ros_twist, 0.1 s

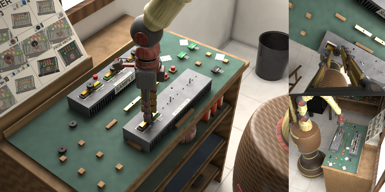R 389 -269 107, 0 1 -100, -40 -92 -1, 31. Base. Camera 616 502 890, -20 -72 -67, -96 28 -2

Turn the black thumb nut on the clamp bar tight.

twist: {linear: {x: 0.000, y: 0.000, z: 0.000}, angular: {x: 0.00, y: 0.00, z: 1.00}}
gripper: {position: 0.031}
cmd_vel: {linear: {x: 0.000, y: 0.000}, angular: {z: 0.00}}
